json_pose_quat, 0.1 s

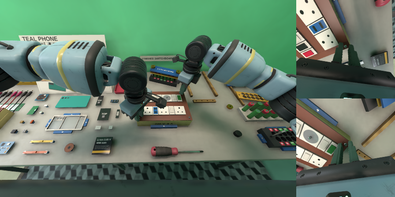R 572 -173 70, 0 0 -100, 78 -62 0, 16. L 425 38 70, 0 0 -100, -80 60 0, 15. Base. Head 0 50. Camera 204 0 448, 64 0 -77, 0 -100 0
{"right": {"position": [0.572, -0.173, 0.070], "rotation": [0.002, -0.900, -0.435, 0.000], "gripper": 0.016}, "left": {"position": [0.425, 0.038, 0.070], "rotation": [0.000, 0.450, -0.893, -0.001], "gripper": 0.015}, "base": [0.000, 0.000, 0.000], "head": [0.001, 0.874]}

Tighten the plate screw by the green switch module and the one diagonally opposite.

{"right": {"rotation": [-0.001, -0.768, -0.640, 0.002]}, "left": {"position": [0.426, 0.038, 0.070], "rotation": [0.001, 0.649, -0.761, -0.001]}, "head": [0.003, 0.873]}
